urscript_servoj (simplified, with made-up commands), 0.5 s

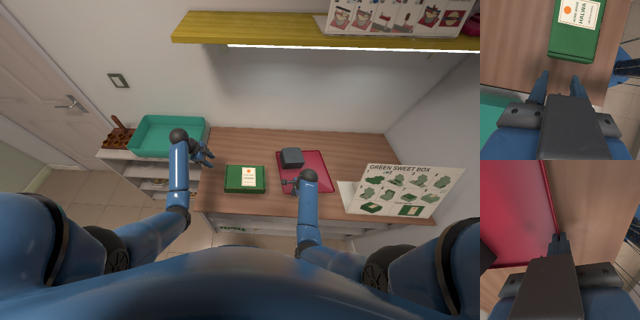R joints 10 3 89 0 -89 74, 459 -283 877, 6 0 -100, -99 -9 -6, 3. L joints 8 17 96 29 -109 -87, 542 177 1041, 8 -45 -89, -100 -3 -7, 45. Torso joints 821. Base. Camera 99 5 1735, 55 3 -83, 5 -100 0
right: servoj([0.1806, 0.0484, 1.5578, 0.0085, -1.5508, 1.3001])
right: rq_move(246)
left: servoj([0.1386, 0.3017, 1.6670, 0.5090, -1.9088, -1.5149])
left: rq_move(133)
set_torso([0.821])
set_base([0.000, 0.000, 0.0000])

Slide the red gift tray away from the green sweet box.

right: servoj([0.1947, 0.3113, 1.2176, 0.0103, -1.4543, 1.2882])
right: rq_move(245)
set_base([0.000, 0.000, -0.0001])
